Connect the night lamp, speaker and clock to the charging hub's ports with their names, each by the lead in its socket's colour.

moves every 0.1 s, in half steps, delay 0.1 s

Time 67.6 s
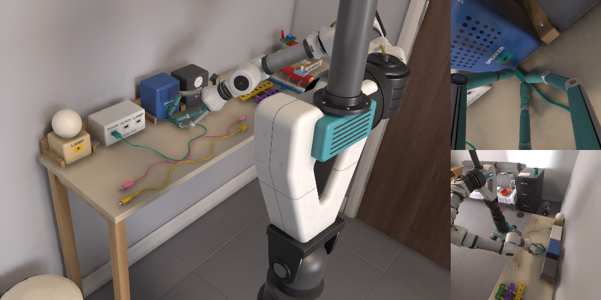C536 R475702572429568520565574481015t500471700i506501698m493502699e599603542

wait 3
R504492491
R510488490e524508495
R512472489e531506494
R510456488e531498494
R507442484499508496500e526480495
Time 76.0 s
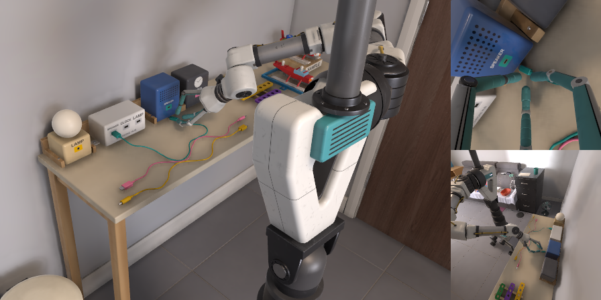C536 R479698570438568539558573464017t500485699i513507699m487508699e601604542

R502494510498464500500e493450504
R500494512498468500500e480448504
R500490520500478502500e474452503
R499486525505490503500e480468502
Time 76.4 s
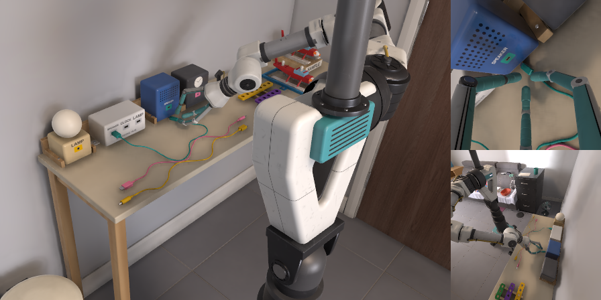C536 R479698571432569524565572475017t500485699i513507699m487508699e601597542

Re490484502
hold
hold
hold
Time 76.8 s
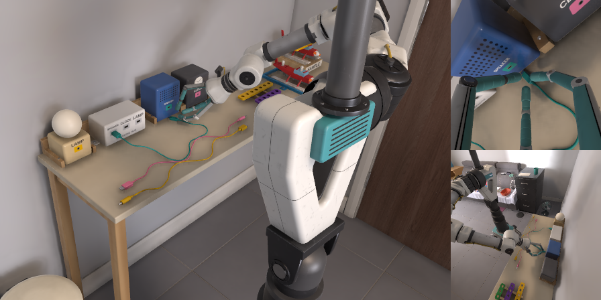C536 R478696575431568524564573478017t500485699i513507699m487508699e598592543

R496512493500500500500e498522500
R491526494500498500500e500544500
R491538494e502556500
R493534493500498500500
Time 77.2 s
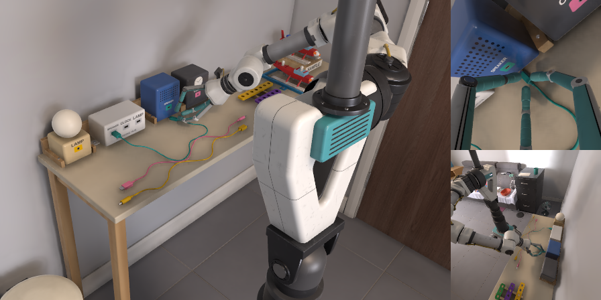C536 R478699575431568524565573479017t500485699i513507699m487508699e598594543

R495520493
R497508495
hold
Ri501502501
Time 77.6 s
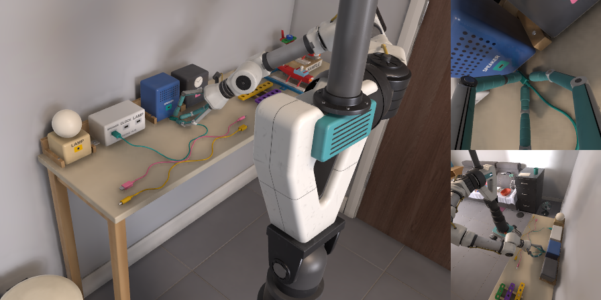C536 R477702575430568523564574479015t500485699i512506699m488505699e598599543

Ri501503501m499503501
Ri501504502m499504502
R500498492i502504502
R500492492m499505502
R499488486i502505501e508502498
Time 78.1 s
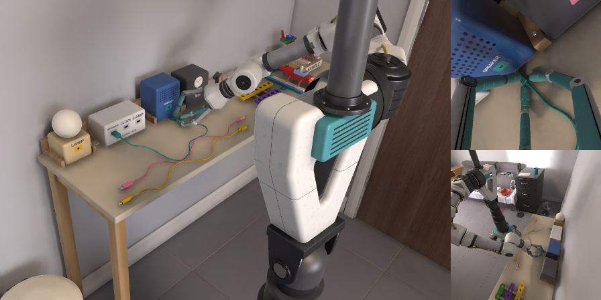C536 R477702576430568523564574479015t500485699i512506699m487506699e598600543

R498490482500506498500i502504501m498505501e498494500
R498492482500508500500i502503501e492490502
R498500488e494498501
R498506492i500499500m499500500e496508501
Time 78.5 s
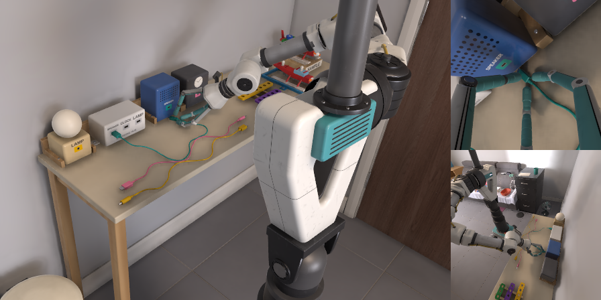C536 R477701574431568525564573477020t500485699i514510700m486510700e598599543

R501510494i499498499m500499500e500516500
R501510494e500516500
R499508494m500501500
hold
